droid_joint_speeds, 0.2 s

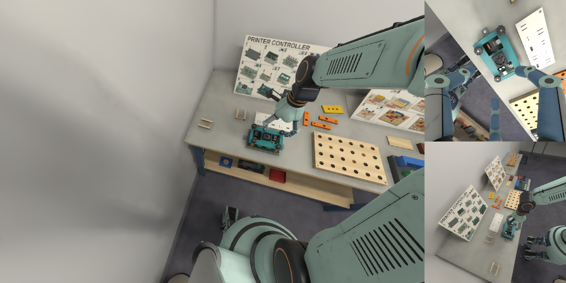R joints -9 11 114 -1 48 70, 411 62 180, 1 0 -100, 49 -87 0, 80, tips 0 -48 147, 41 24 146, -42 24 146. Torso joints 288. Base. Camera 32 227 669, 44 13 -89, 28 -96 0

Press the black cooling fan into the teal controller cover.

[-0.01, -0.15, -0.05, 0.00, 0.20, 0.00, 0.43, 0.000, 0.000, 0.000, 0.000, 0.000, 0.000, 0.000, 0.000, 0.000, 0.000, 0.000, 0.000, 0.00]
